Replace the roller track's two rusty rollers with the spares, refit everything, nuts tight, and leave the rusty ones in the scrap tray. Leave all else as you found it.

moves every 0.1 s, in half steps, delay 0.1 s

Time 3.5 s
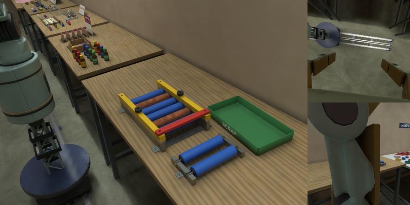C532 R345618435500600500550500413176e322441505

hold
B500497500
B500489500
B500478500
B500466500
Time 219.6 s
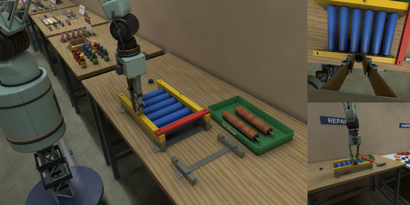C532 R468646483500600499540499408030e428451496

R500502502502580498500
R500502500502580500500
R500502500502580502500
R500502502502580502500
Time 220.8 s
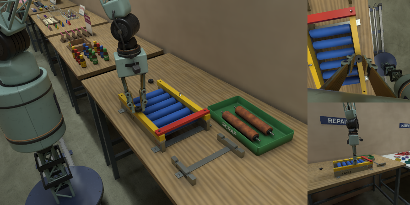C532 R468646484500600500401500485029e429451497

R500502500500580500500
R500502500500578500500
R500500500500578500500
R500500500500578500500
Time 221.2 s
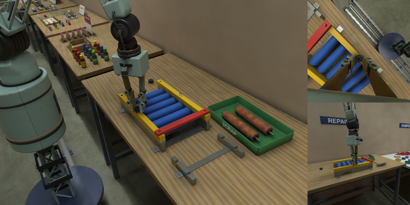C532 R468647484500600500410500544028e429452496

R500500502500580500500
R500500500500580500500
R500500500500578500500
R500500500500578500500
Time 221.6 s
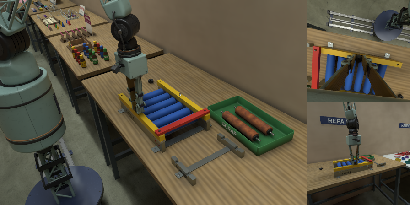C532 R468647484500600500452500588028e429452496

R500500500500580500500
R500500502500568500500
R500500502500538498500
hold
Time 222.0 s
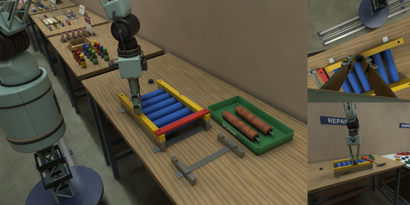C532 R468647483500600500503500600028e429452496

hold
R500500500500498500514
R500500500500490500500
R500500502500462500500
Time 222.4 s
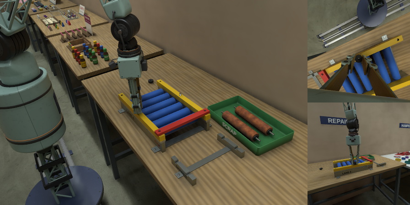C532 R468647484500600500504500600029e429452496

R500500502500434500500
R500500500500422500500
R500500498500420500500
R500500500500422500500
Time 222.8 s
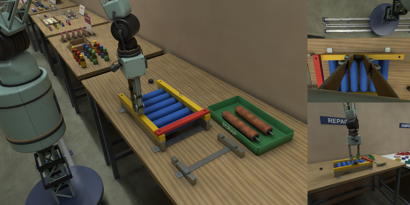C532 R468647484500600500457500590043e429452497

R500500500500422500500
R500500500500420500500
R500498500500420500500
R500498500500422500500
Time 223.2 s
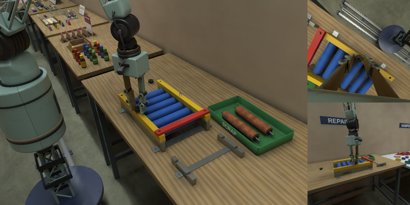C532 R468647484500600500413500549043e429452496

R500500500500422500500
R500500500500422500500
R500500500500422500500
R500500500500420500500
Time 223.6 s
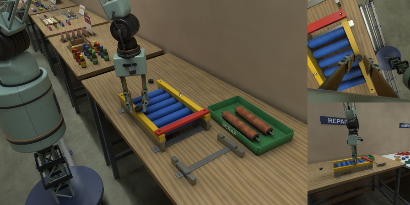C532 R468646484500600500400500491043e429451496

R500500500500422502500
R500500500500422502500
R500500500500422500500
R500500500500422500500
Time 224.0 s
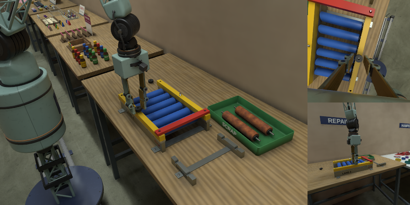C532 R468647484500600500423500436043e429451497

R500500500500422500500
R500500500500422500500
R500500498500422500500
R500500500500422500500
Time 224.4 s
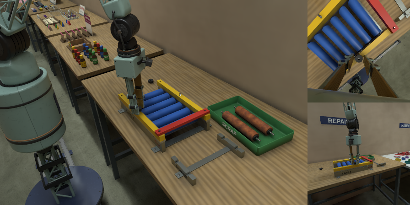C532 R468647484500600500473500404043e429451496

R500500500500420500500
R500500500500420500500
R500500500500422500500
R500500500500422500500
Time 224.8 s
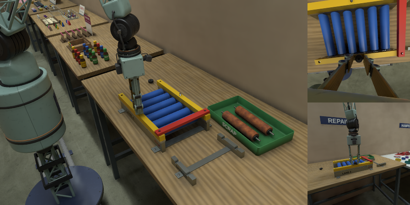C532 R468646484500600500533500406043e429451496

R500500500500422500500
R500498500500422500500
R500498500500422500500
R500500500500422500500
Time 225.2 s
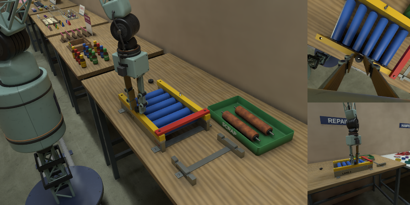C532 R468646484500600500581500441043e429451496

R500500500500422500500
R500500500500422500500
R500500500500422500500
R500500500500420500500
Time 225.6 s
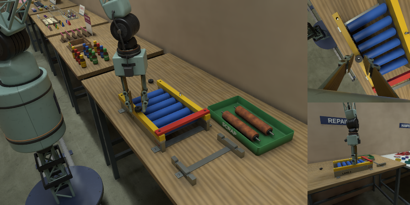C532 R468646484500600500600500497043e428451496

R500500500500420500500
R500500500500422500500
R500500500500422500500
R500500500500422500500
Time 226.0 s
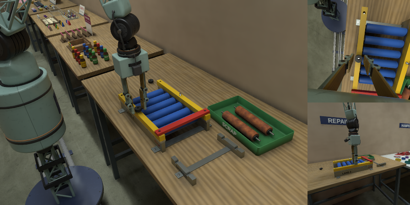C532 R468646484500600500584500555043e428451496

R500500500500432500460
R500500500500460500460
R500500500500496500460
R500500500500538500464
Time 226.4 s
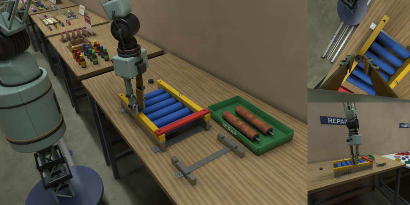C532 R468646484500600500556500583032e429451496

R502500500500568500500
R500500500500578500500
R500500500500580500500
R500500500500580500500
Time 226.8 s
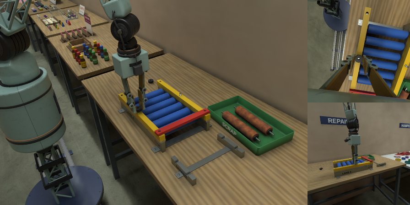C532 R468646484500600500588500547030e429451496

R500500500500580500500
R500500500500580500500
R500500500500580500500
R500500500500580500500
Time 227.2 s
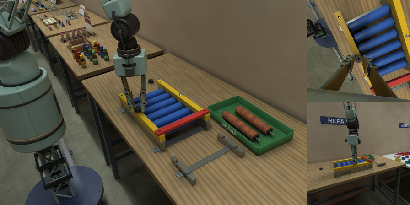C532 R468646484500600500599500487030e429451496

R500500500500578500500
R500500500500578500500
R500500500500580500500
R500500500500580500500
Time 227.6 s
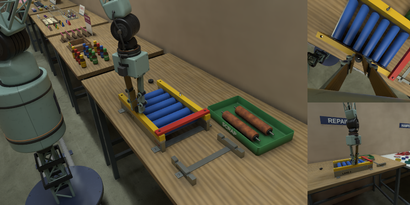C532 R468646484500600500574500433030e429451496

R500500500500578500500
R500500500500578500500
R500500500500580500500
R500500500500580500500
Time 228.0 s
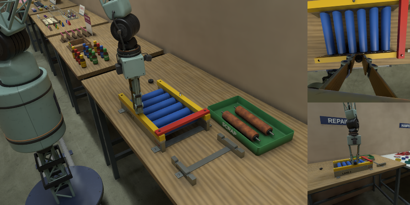C532 R468646484500600500523500403030e429451496

R500500500500578500500
R500500500500578500500
R500500500500580500500
R500500500500580500500
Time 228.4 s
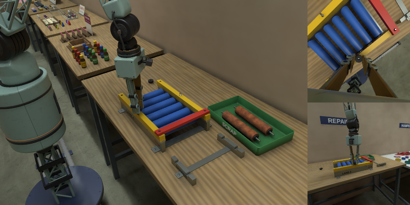C532 R468646483500600500463500407030e429451496

R500500502500580500500
R500500502500578500500
R500500502500578500500
R500500500500580500500
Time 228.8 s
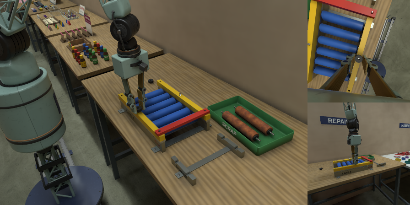C532 R468646483500600500417500445030e429451496

R500500500500580500500
R500500502500580500500
R500500502500578500500
R500500502502578500500
